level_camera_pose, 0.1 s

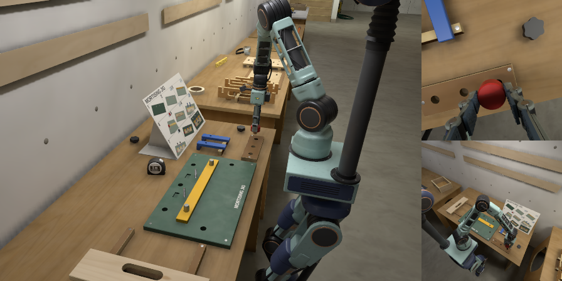R 227 677 1442, -1 100 0, 27 0 96, 44. Base. Camera 1615, 1 47 88, 100 -2 0
R557669611499600500527500596044 B500500500

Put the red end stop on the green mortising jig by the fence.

R550664602500600500527500596034
